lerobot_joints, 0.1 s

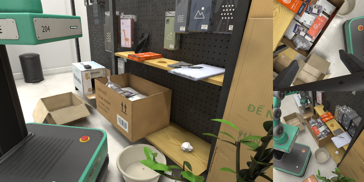R joints -82 24 14 86 2 56 78, 140 513 784, 2 1 -100, 4 -100 -1, 103. Torso joints 388. Camera 527 -540 785, -15 92 -36, 99 16 0
{"j1.pos": -81.9, "j2.pos": 23.9, "j3.pos": 13.6, "j4.pos": 86.3, "j5.pos": 1.7, "j6.pos": 55.6, "j7.pos": 78.3, "grip.pos": 94, "t1.pos": 387.8}

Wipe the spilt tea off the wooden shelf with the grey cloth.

{"j1.pos": -77.5, "j2.pos": 21.9, "j3.pos": 15.4, "j4.pos": 89.7, "j5.pos": 4.9, "j6.pos": 50.0, "j7.pos": 66.5, "grip.pos": 57, "t1.pos": 387.8}
